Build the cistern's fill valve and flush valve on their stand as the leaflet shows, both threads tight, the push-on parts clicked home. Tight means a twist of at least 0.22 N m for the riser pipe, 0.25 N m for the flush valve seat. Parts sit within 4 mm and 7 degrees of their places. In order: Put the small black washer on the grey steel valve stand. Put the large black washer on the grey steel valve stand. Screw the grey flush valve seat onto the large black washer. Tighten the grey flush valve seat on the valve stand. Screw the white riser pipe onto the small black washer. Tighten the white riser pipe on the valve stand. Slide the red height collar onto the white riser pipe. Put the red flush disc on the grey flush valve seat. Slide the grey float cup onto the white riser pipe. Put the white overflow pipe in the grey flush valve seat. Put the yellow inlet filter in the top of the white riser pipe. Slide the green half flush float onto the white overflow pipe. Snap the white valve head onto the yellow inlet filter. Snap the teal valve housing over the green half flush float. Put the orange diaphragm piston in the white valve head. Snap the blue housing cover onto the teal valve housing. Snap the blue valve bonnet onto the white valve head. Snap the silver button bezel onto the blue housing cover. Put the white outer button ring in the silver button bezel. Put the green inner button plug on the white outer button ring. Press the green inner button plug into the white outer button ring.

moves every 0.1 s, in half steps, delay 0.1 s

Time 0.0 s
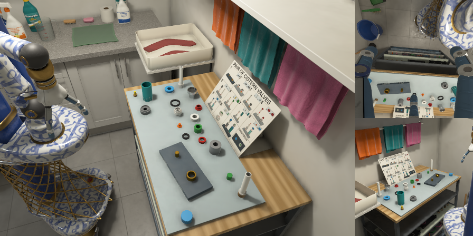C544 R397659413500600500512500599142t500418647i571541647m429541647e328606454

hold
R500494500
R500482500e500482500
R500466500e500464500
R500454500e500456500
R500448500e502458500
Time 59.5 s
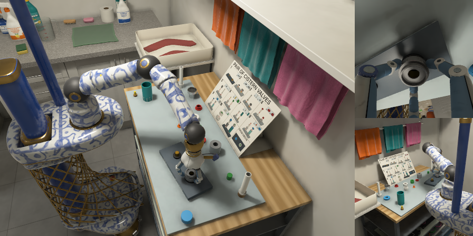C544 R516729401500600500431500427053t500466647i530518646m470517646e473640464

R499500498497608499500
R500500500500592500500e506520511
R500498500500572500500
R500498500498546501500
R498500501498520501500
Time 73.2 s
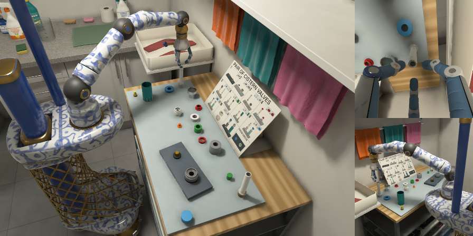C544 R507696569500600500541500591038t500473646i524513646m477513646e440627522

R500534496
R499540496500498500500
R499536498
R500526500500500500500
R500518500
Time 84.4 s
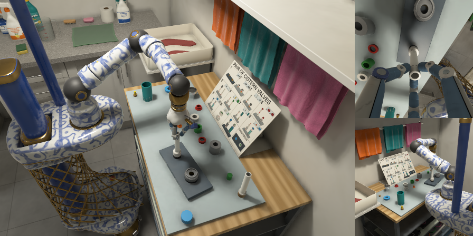C544 R501698429498600500402498482020t500483647i516508647m483510646e460629499

Ri504503500m497501500
Rt500496500i503502500m499501500
Rt500498500
R500500500500496500500t500497500i502501500m499501500
R500500500500472500500i502501500m498501500e498496501
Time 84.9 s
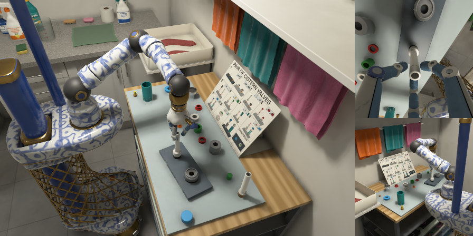C544 R501699429498600500402498481030t500477647i520511647m480511646e460629499

R498498501500442500500
R498498501500416500500
R498500501501396502500e483468489
R498500501501388502500
R498498501502386499500e481462484
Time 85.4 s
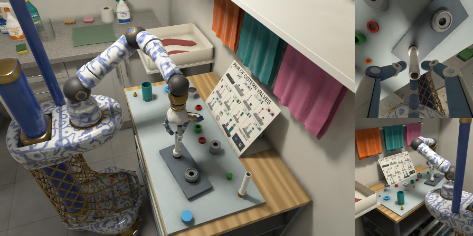C544 R501699429499600499439498421034t500475647i522512647m478512647e457622497

R498498501502388499500
R499500498501386502500
R499500498501386502500e480464471
R499498498503386501500
R499498498501388502500
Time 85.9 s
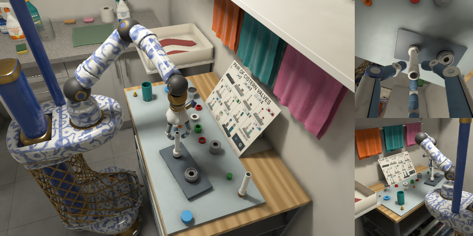C544 R501699429500600500541500409034t500475647i522512647m478512647e451611489

R500498500501388502500e480472471
R500498500501388502500
R500498500501386502500e484476470
R500500500503386501500
R500500500501388502500
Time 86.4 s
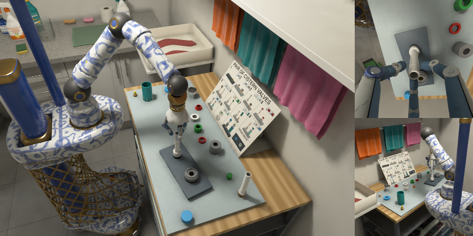C544 R500698429500600500600500494034t500475647i522512647m478512647e446604480

R502498499500388500500e485482471
R500498500500388500500
R500500500501386502500
R500500500501386502500
R500500500501386502500e488490475
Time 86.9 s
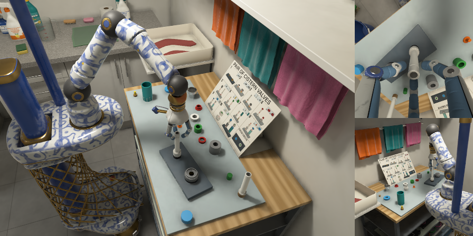C544 R501698429500600500552500585034t500475647i522512647m478512647e442599471

R498500501501388502500
R500498500500388500500
R500498500502390499500e490492478
R500500500503406501500
R500500500500428500500t500503500i497499500m502499500
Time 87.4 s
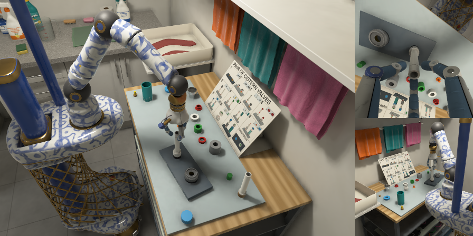C544 R501698429500600500451500587034t500475647i522512647m478512647e439597465

R500500500500460500500t500505500i496498500m504498500
R498498501500488500500t500505500i496498500m504498500
R500500500t500505500i496497500m504498500
Rt500505500i496497500m504498500
Rt500505500i496497500m504498500
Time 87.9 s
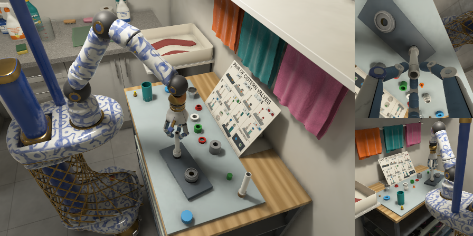C544 R501698429500600500431500572023t500482647i517510647m483510647e438597464

Rt500501500i495498500m504497500
Rt500499500i499500500m504497500
Rt500504499i496498498m503498499
Rt500508497i492495496m507496496
R500500500500504500500t500510496i490494495m508496495
R500500500500530500500t500508496
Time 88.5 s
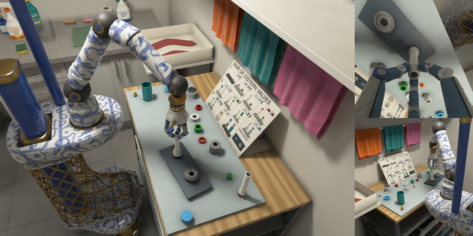C544 R501698429500600500432500573017t500484647i515508647m486508647e438597464

R500500500500560500500m508495496
R500500500500586500500i490495495m507494496
R500500500499606498500e511508528
R500500500499614498500t500508496i489495494m508493495
R500498500500616500500t500509496i487494493m509492494
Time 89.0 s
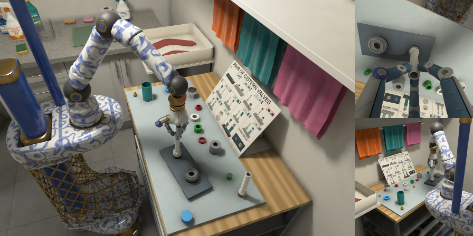C544 R501698429500600500509500600016t500484647i515507647m486509646e441598470

R500500500500616500500t500511495m510492494
R500500500500616500500i487494493e515514533
R500498500500616500500
R500498500497614499500
R500500500497614499500e515520535
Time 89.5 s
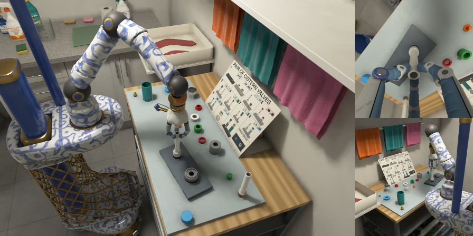C544 R501698429500600500593500537016t500484646i515508647m487509646e445602478

R500500500499616498500
R500498500500616500500
R499498498500616500500e521528533
R500500500499616498500
R500500500499616498500e520530535
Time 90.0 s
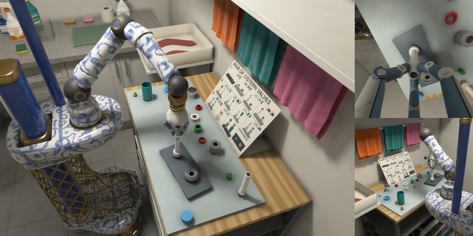C544 R501699429500600500574500433016t500485646i514508646m486509646e450609487

R499498498499616498500m510491494
R500500500499616498500
R500500500499614498500e520538529
R500500500500614500500
R500500500500616500500
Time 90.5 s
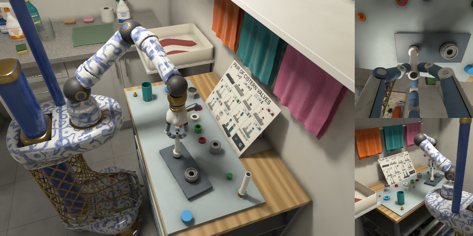C544 R501699429500600500474500403016t500485646i514508646m486508646e455619494

R500500500499616498500e517538523
R500500500497610499500
R500500500500600500500
R500500500500582500500e512528510
R498498501499562498500
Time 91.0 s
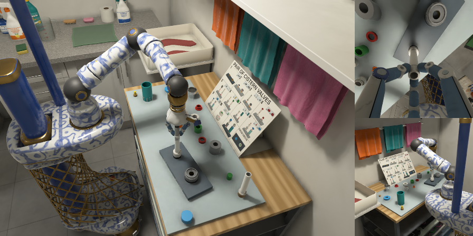C544 R501699429500600500406500467016t500485646i514508646m486508646e460628499

R498500501499534498500t500508497i489494495m508492495
Rt500507497i491495496m506492496
R500498500
Rm506493496
Rt500506498i493497497m505495497
Rt500502499i498499499m502498499
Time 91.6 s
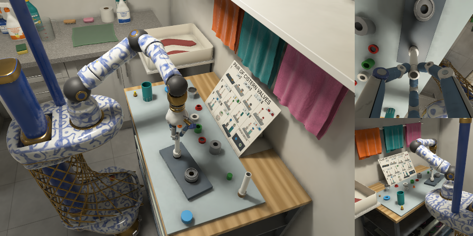C544 R501699429501600500402500481019t500483647i516508647m485509647e460629500

Rt500499500i501500500m499500500
Rt500499500i501501500m499500500
R500500500t500498500i501501500m498501500
Rt500498500i502501500m498501500
Rt500494500i504502500m495502500
Rm497502500
Rt500497500
Rm499501500
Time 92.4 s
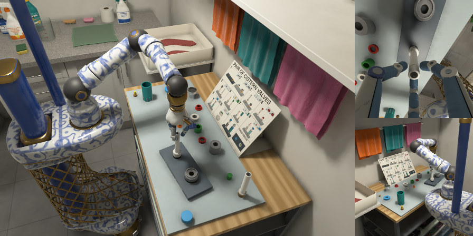C544 R501699429500600500402500481029t500477647i520511647m481511647e460629500

R500500500500496500500t500499499i501501499m498501500
R500500500501472502500t500498499i502502499
R500500500501442502500m498501500e493486494
R500498500500414500500t500499500i501501500
R500498500500396500500e485468489
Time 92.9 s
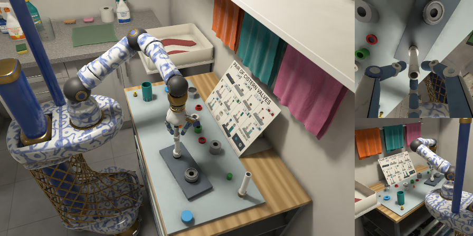C544 R501699429500600500417500444034t500475646i522513646m479512647e458625498

R499498498501388502500
R500500500501388502500
R500500500500388500500e481464479
R500498500500386500500
R500498500501386502500e482468475
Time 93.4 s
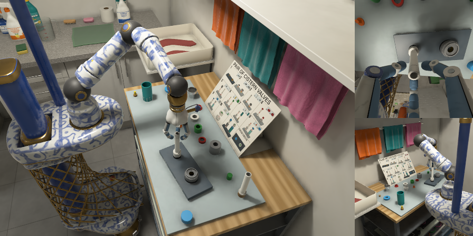C544 R501699429500600500510500401034t500475646i522513646m478512647e453615492

R499498498501386502500
R499500498501388502500
R500500500501388502500e483470472
R500498500500388500500
R500500500500386500500e482476470
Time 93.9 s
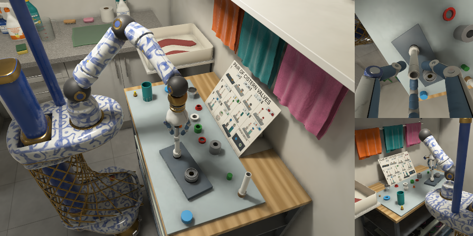C544 R501699429500600500593500462034t500475646i522513646m478512647e448606484

R500500500501386502500
R500498500501388502500
R500498500501388502500e484480470
R500500500501386502500
R500500500501386502500
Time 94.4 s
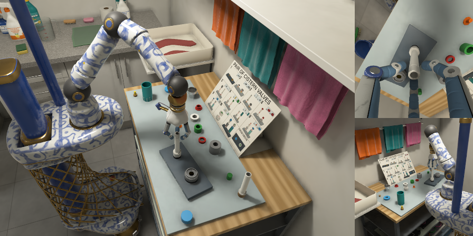C544 R501699429499600500576500564034t500475646i522513646m478512647e444601475

R500500500500388500500e486486473
R500498500502388499500
R500500500501386502500
R499500498500386500500e490492478
R500500500500390500500
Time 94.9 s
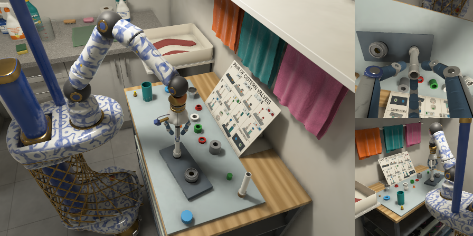C544 R501699429500600500479500598034t500475646i522513646m478512647e440598468

R499498503501406502500
R500498500501428502500t500502500i498499500m503499500
R500500500500460500500t500505500i496498500m505497500
R500500500
Rt500505500i496498500m505497500
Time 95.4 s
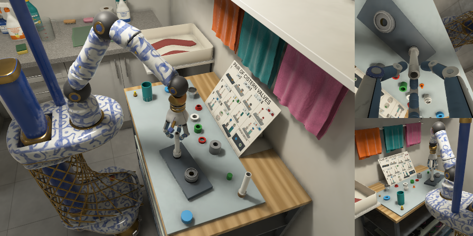C544 R501699429500600499431500572027t500479646i519511646m482510647e439597464

Rt500505500i496498500m505497500
Rt500505500i496498500m505497500
Rt500505500i496498500m501499500
Rt500499500i496497500
Rt500503498i497498498m506497497
Rt500507497i493496496m511494495
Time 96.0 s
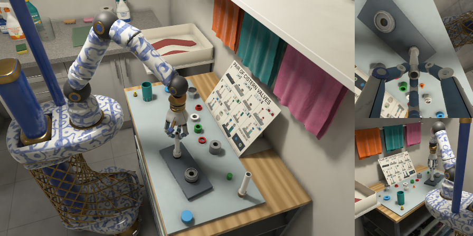C544 R501699429500600500431500572018t500483647i515509647m485509647e439597464

R500500500500504500500t500508496i492496495m511494494
R500500500500530500500t500507497m510494495
R500500500500560500500i492495496
R499500498500586500500i492496496
R497500499499606498500e511508528
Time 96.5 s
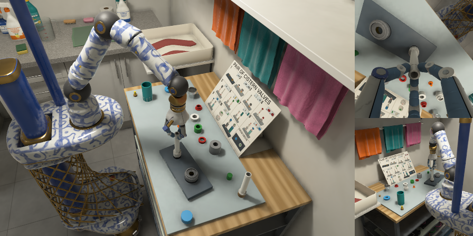C544 R501699429500600500466500594016t500484646i515508646m487509647e440598466

R498500501499614498500t500507497i490496495m509492495
R498500501500616500500t500508497i489495495m511491494
R497500499500616500500t500510496i488495494m512491493
R498500501500616500500e515516533
R498500501500616500500
